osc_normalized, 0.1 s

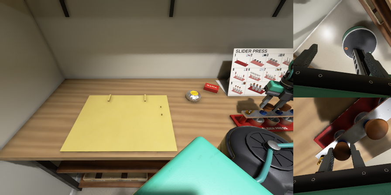R 89 -741 131, 1 0 -100, -90 -44 0, 36. L 349 351 329, 0 1 -100, 0 -100 -1, 110. Base. Head -37 42. Camera 117 -52 539, 60 -45 -66, -61 -80 0

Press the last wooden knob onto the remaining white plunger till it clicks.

[-0.001, 0.000, -0.003, 0.000, 0.000, 0.000, 0.53, 0.000, 0.000, 0.000, 0.000, 0.000, 0.000, -1.00, 0.000, 0.000, 0.000, 0.000, 0.000]
